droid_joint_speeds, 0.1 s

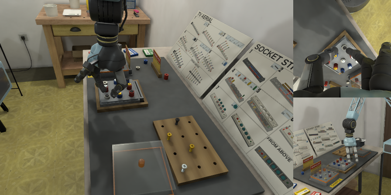R joints 2 38 49 131 -50 33 -55, 424 312 92, -4 3 -100, -76 64 5, 23, tips 0 -24 175, 30 118 163, 0 22 178, -30 118 163. Torso joints 567. Camera 434 -233 483, 19 77 -61, 98 -18 7

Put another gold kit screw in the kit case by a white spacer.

[0.46, 0.02, 0.06, -0.07, 0.06, 0.10, -0.49, 0.85, 0.000, 0.000, 0.000, 0.000, 0.000, 0.000, 0.000, 0.000, 0.000, 0.000, 0.000, 0.000, 0.000]
